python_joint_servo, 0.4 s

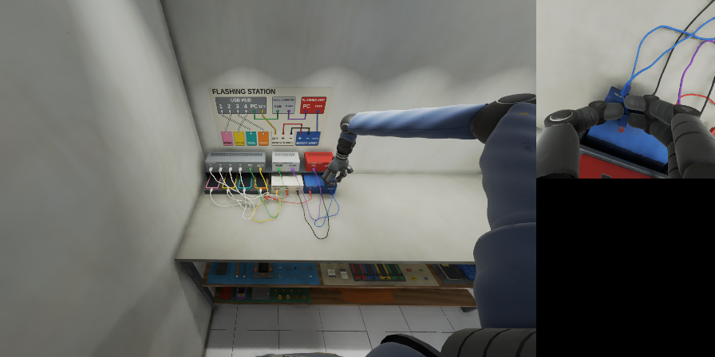R joints 101 50 -121 82 -67 11 17, 835 -493 85, 0 4 -100, -26 96 4, 2, tips 0 -14 158, 15 7 158, -15 13 161. Torso joints 761. Base. Camera 142 -20 766, 75 -11 -65, -15 -99 0
arm.servo_j([1.755, 0.871, -2.113, 1.437, -1.168, 0.196, 0.304])
arm.gripper.move(0.002)
arm.move_thumb(0.000, -0.014, 0.158)
arm.move_index(0.015, 0.007, 0.158)
arm.move_middle(-0.015, 0.013, 0.161)
torso.move(0.761)
base.move(0.000, 0.000, 0.000)

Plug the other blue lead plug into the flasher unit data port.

arm.servo_j([1.733, 0.932, -2.036, 1.296, -1.174, 0.530, 0.228])
arm.gripper.move(0.000)
arm.move_thumb(0.000, -0.006, 0.153)
arm.move_index(0.015, 0.003, 0.156)
arm.move_middle(-0.015, 0.003, 0.156)
torso.move(0.759)
